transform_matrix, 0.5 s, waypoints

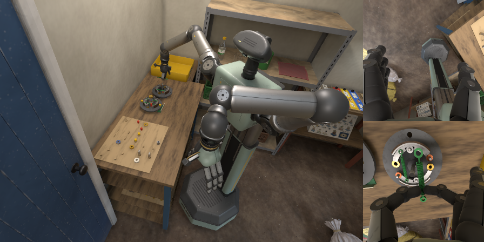R 79 -800 148, -4 -6 -100, -70 -71 7, 3, tips 0 -13 128, 23 87 141, 0 7 130, -23 87 141. L 497 268 506, 0 0 -100, 0 -100 0, 126, tips 0 76 145, 23 -74 147, 0 -74 147, -23 -74 147. Base. Camera 809 546 1135, -42 -58 -70, -85 52 8
right matrix: 0.712 -0.700 -0.042 0.079 -0.702 -0.710 -0.060 -0.800 0.012 0.072 -0.997 0.148; gripper: 0.003; thumb: 0.000 -0.013 0.128; index: 0.023 0.087 0.141; middle: 0.000 0.007 0.130; ring: -0.023 0.087 0.141
left matrix: 1.000 0.001 -0.005 0.497 0.001 -1.000 -0.002 0.268 -0.005 0.002 -1.000 0.506; gripper: 0.126; thumb: 0.000 0.076 0.145; index: 0.023 -0.074 0.147; middle: 0.000 -0.074 0.147; ring: -0.023 -0.074 0.147
base: 0.000 0.000 0.000

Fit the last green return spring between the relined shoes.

right matrix: 0.712 -0.701 -0.040 0.077 -0.702 -0.710 -0.057 -0.803 0.012 0.069 -0.998 0.146; gripper: 0.000; thumb: 0.000 -0.010 0.127; index: 0.023 0.086 0.142; middle: 0.000 0.003 0.128; ring: -0.023 0.092 0.138
left matrix: 1.000 0.000 -0.004 0.493 0.000 -1.000 -0.001 0.265 -0.004 0.001 -1.000 0.508
